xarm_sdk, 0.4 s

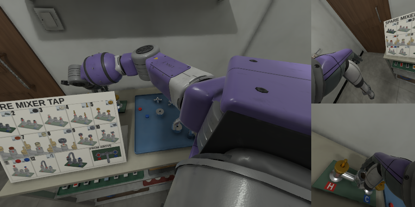R 640 -328 89, 0 1 -100, 45 -90 -1, 35, tips 14 22 124, 24 72 125, 5 72 125, -10 42 57. L 401 291 319, 0 0 -100, -100 0 0, 96, tips 15 12 123, 21 -106 124, 4 -106 125, -13 -107 122. Base. Head -59 43. Camera 124 -72 483, 37 -64 -68, -86 -51 0
right.set_servo_cartesian([639.8, -328.1, 89.1, -179.6, -0.3, 26.4])
right.set_gripper_position(311)
right.move_thumb(14.2, 21.8, 124.4)
right.move_index(24.1, 72.1, 125.1)
right.move_middle(5.4, 71.8, 124.8)
right.move_ring(-10.0, 41.9, 56.6)
left.set_servo_cartesian([401.3, 290.8, 319.4, -179.9, -0.1, -90.0])
left.set_gripper_position(850)
left.move_thumb(15.1, 12.0, 123.1)
left.move_index(21.1, -105.7, 124.2)
left.move_middle(4.0, -106.2, 125.3)
left.move_ring(-12.5, -106.9, 121.5)
base.move(0.0, 0.0, 0.0)
head.move(-59.5, 42.5)

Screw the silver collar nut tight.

right.set_servo_cartesian([640.0, -328.5, 89.3, -180.1, 0.1, 1.4])
right.set_gripper_position(346)
right.move_thumb(13.9, 20.6, 124.4)
right.move_index(24.0, 74.7, 125.1)
right.move_middle(5.7, 74.4, 125.0)
right.move_ring(-10.0, 40.9, 57.6)
left.set_servo_cartesian([401.5, 290.9, 319.4, -179.9, -0.2, -90.0])
head.move(-59.4, 42.5)
